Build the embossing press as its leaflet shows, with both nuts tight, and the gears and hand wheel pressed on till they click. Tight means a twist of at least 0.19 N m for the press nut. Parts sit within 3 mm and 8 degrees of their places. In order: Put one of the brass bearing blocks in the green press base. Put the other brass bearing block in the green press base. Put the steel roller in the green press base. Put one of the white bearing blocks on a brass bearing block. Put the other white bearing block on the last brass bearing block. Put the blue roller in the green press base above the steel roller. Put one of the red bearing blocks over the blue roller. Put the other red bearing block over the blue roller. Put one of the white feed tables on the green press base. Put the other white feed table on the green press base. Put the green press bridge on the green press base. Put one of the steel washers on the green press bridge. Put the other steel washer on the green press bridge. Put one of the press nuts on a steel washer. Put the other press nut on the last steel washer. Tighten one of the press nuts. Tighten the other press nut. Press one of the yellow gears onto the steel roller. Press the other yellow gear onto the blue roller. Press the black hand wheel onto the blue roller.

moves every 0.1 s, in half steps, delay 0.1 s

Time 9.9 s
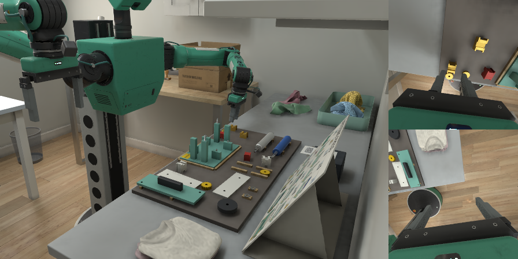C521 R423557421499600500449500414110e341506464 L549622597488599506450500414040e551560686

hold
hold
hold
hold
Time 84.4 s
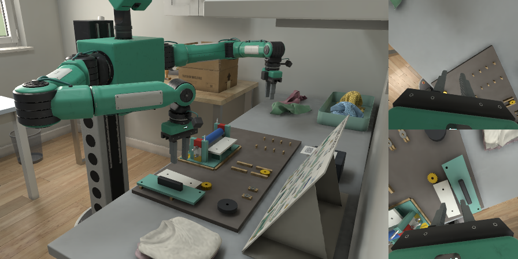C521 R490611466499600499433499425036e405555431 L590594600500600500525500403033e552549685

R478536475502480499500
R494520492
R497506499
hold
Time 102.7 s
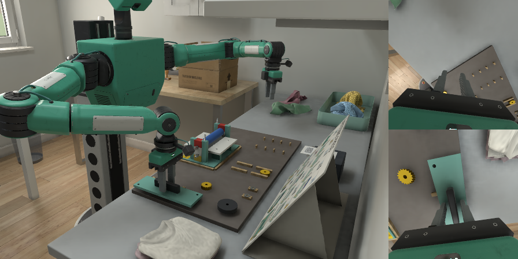C521 R482628457501600499449500414016e393561431 L590594600500600500525500403033e552548684

hold
hold
hold
R498464501
R500428504500502500500
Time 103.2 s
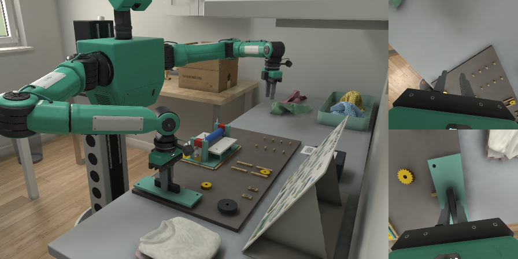C521 R482628457501600499449500414016e393561431 L590594600500600500525500403033e552548684

R511406530500518500500e523468497
R522406561500536500500
R533414591500554500500
R540424612500566500500
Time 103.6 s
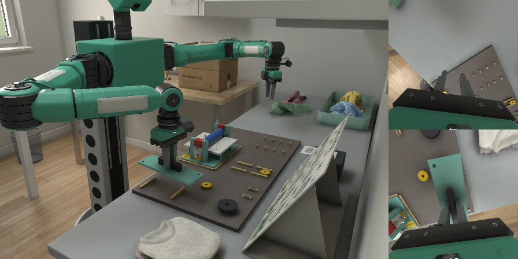C521 R485610465501600499435500424016e397555430 L590594600500600500525500403033e552549684

R543436624500574500500
R544442626500576500500e622472518
R544448630502578499500e626470527
R544454633502578499500e630468539
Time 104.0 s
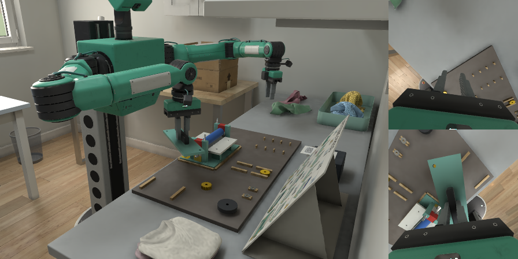C521 R495596493500600499403500475016e425549434 L590594600500600500525500403033e552548684

R544464633502580499500e628472547
R545474632500582500500e630470559
R544490624500576500500e618478563
R537510611502568499500e603494564
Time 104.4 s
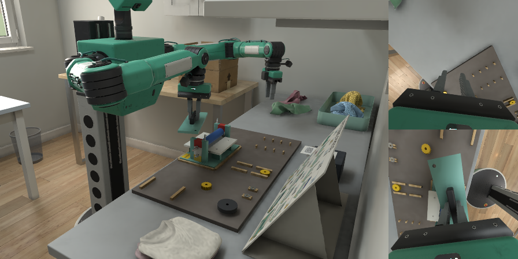C521 R505591520499600499405500531016e451543445 L590594600500600500525500403033e552548684

R523526576501546497500e569508546
R510534537501524497500e535518525
R503524510e510516506
Re500506500
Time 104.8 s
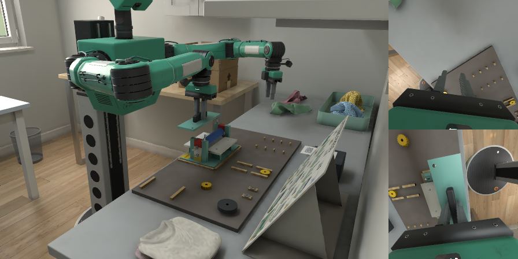C521 R508597531500600500414500551016e460544451 L590594600500600500525500403033e552548685

R497496499500500500500
hold
R497496499
hold
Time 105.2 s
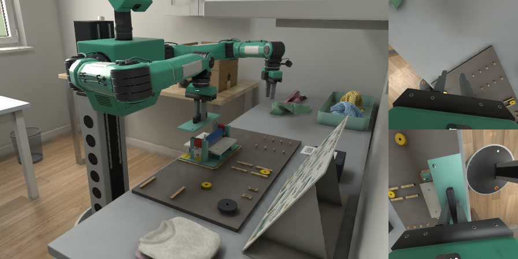C521 R508597531500600500414500551016e460544452 L590594600500600500525500403033e552549684

hold
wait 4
R496498497
hold
hold
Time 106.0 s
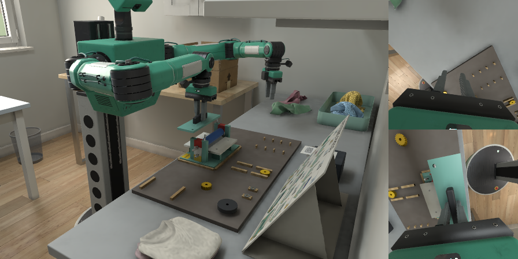C521 R508598531500600500414500551016e460545451 L590594600500600500525500403033e552549684

hold
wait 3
R521498502
R545500504
R554506504499502498500
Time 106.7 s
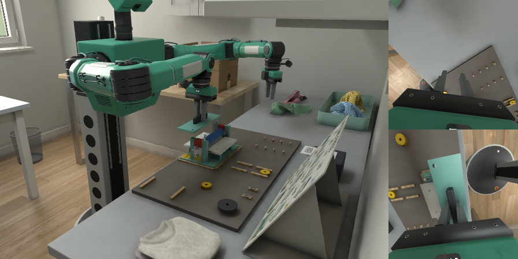C521 R510598531500600500414500551016e461545452 L590594600500600500525500403033e552549684

R545508504
R525504501
hold
hold
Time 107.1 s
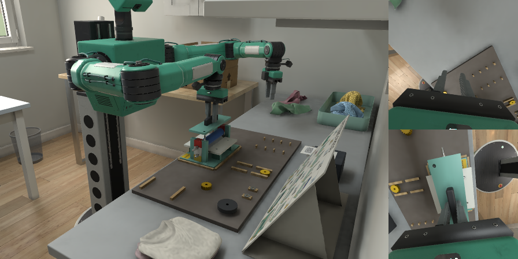C521 R519600531501600500414501552016e466546456 L590594600500600500525500403033e552549684

hold
hold
R498500501
R498504501
R498508501
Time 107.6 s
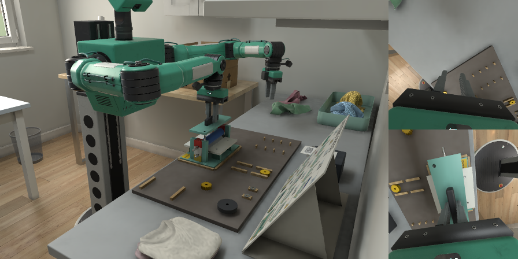C521 R519600531501600500414501552016e466546456 L590594600500600500525500403033e552549684

R497508499499498498500
hold
R496504502498500501500
hold
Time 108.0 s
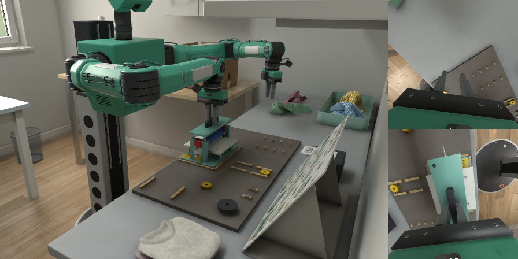C521 R520602531502600499414502551016e466547456 L590594600500600500525500403033e552549684

hold
R497512499
R497528499
R497524499
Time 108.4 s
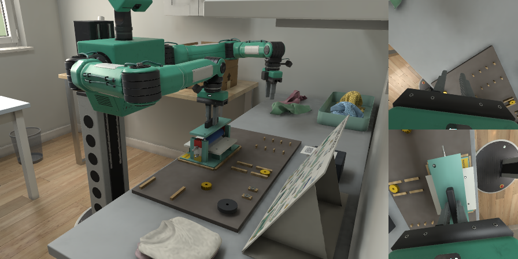C521 R519604531501600499414501551016e466549456 L590594600500600500525500403033e552549684

R497510499500500500514
hold
hold
hold
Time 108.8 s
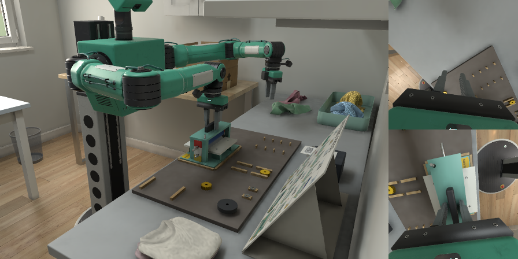C521 R520607531501600499414501551030e466550456 L590594600500600500525500403033e552549685

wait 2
R498466501
R499436494
R508434467
R517458433
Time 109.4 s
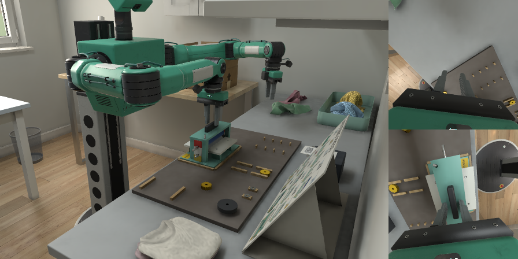C521 R520599531501600499414501551030e464545455 L590594600500600500525500403033e552549684

R527484396
R534506374500500500494
R537522366e453512466
R538530368500500500500
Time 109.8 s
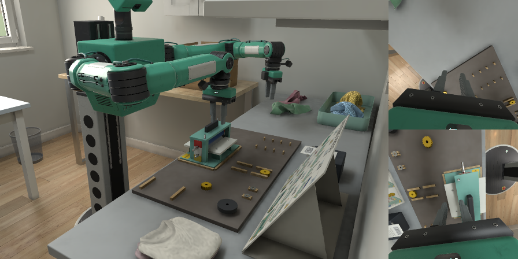C521 R526596509501600499414501551024e455546448 L590594600500600500525500403033e552549684

R538534368500500500500
R536540369
R535546372500500500500
R535550372
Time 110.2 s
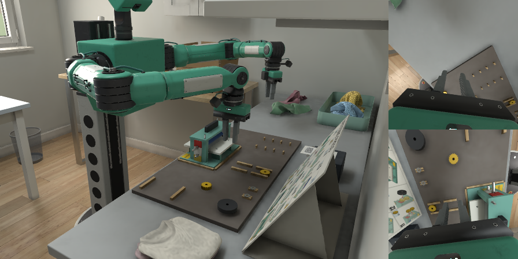C521 R535604482500600500414500551024e449551444 L590594600500600500525500403033e552549685

R535556376
R532562387
R525572413
R516574444
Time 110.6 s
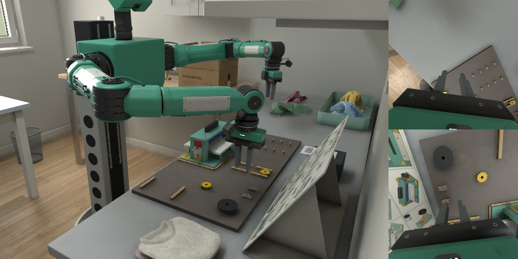C521 R542616457500600500414500551024e450558444 L590594600500600500525500403033e552549685

R508566476
R501552493
R498528501
hold
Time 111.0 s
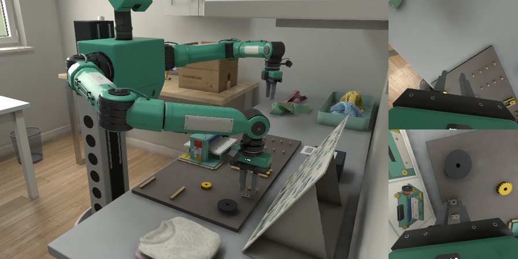C521 R544629451500600500414500551024e451563445 L590594600500600500525500403033e552549685

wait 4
R498498501
hold
hold
R498500501
R497504499
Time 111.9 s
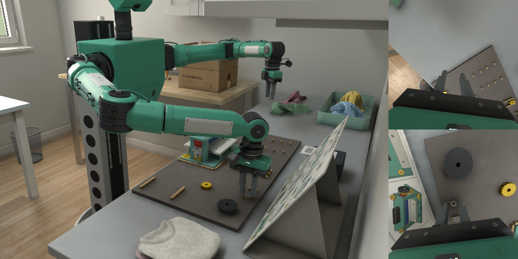C521 R544629452500600500414501551024e451563445 L590594600500600500525500403033e552549685

R496508500
R496510500
R498512501
R497512499
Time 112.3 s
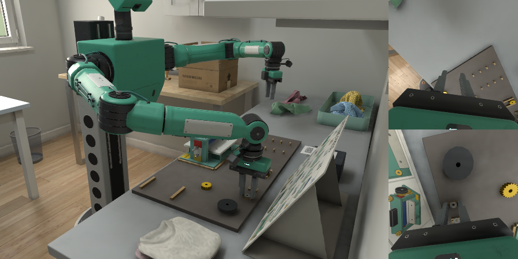C521 R544631452501600500414501551023e451564446 L590594600500600500525500403033e552549685

R497498499
hold
hold
R496498502
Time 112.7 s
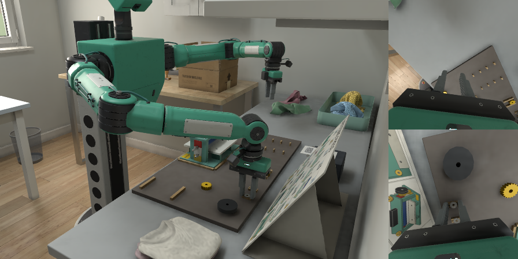C521 R544631451501600500414501551024e451564446 L590594600500600500525500403033e552549684

hold
hold
R497498499500500500476
hold
hold
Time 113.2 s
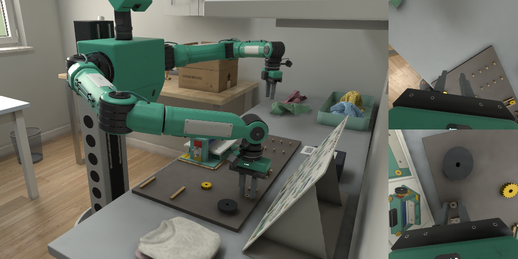C521 R544631452500600500414501551024e451564445 L590594600500600500525500403033e552549685

hold
R498498501
hold
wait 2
R497464499
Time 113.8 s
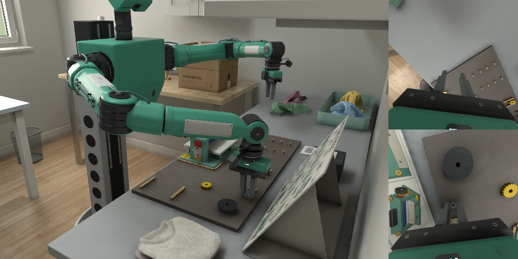C521 R544631452500600500414501551017e451564445 L590594600500600500525500403033e552549685

R496428505499496498500
R482406530501476497500
R464408561502452499500
R449416589501428502500
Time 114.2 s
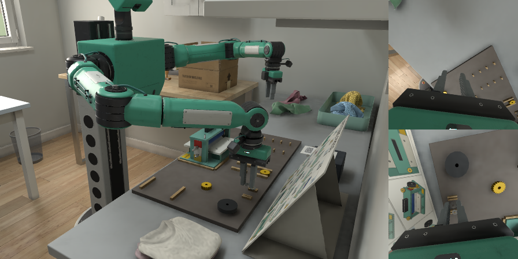C521 R543620454501600499411502546017e449558444 L590594600500600500525500403033e552549685

R441428604501416502500
R437440613501408502500
R432446618501406502500
R433456618501406502500
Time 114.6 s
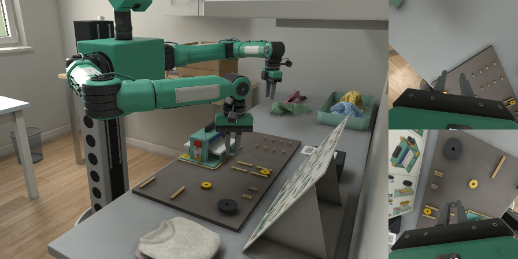C521 R530603477501600499402501482017e443551441 L590594600500600500525500403033e552549685

R432466618502404504500e506482504
R435482614504408503500
R442496602501418502500
R460518570501444502500
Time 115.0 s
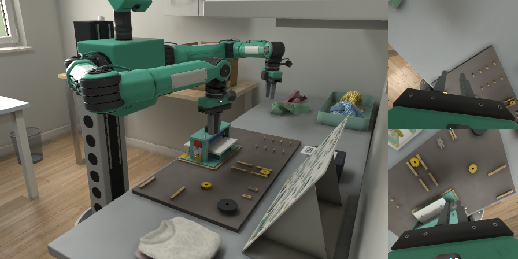C521 R516597501501600500433500426017e445548442 L590594600500600500525500403033e552549684

R479532533501472502500
R490526512503490501500
hold
hold
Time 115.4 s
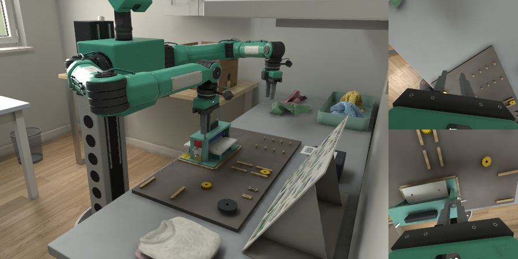C521 R513602507500600500449500414017e447551442 L590594600500600500525500403033e552549684

hold
R498500501
hold
hold
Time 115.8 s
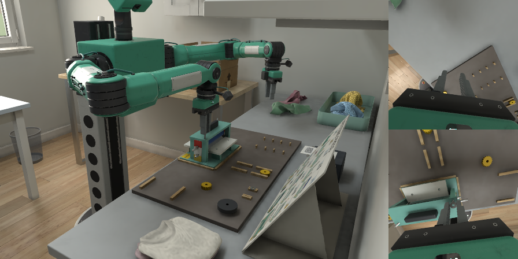C521 R513602508500600500449500414017e447551442 L590594600500600500525500403033e552549684

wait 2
R497502499499498498500
R497504499
R496508500499500498500
R496510500
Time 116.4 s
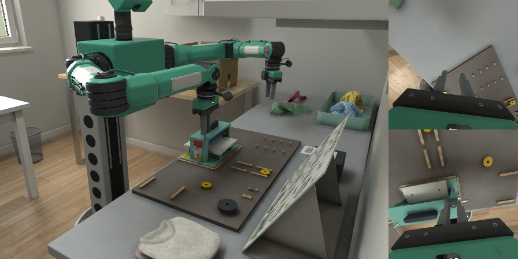C521 R513603508501600500449500414017e447551442 L590594600500600500525500403033e552549684

R497512499
R497510499
R497510499
R498510501
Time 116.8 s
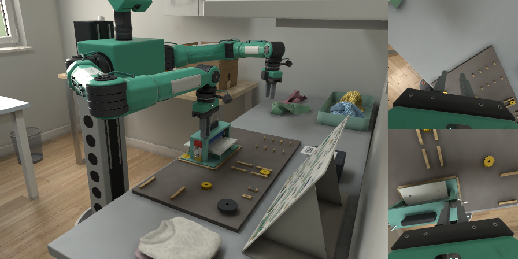C521 R512605508501600500449500414017e446552442 L590594600500600500525500403033e552549684

R498510501
R497510499
R497506499
R497504499
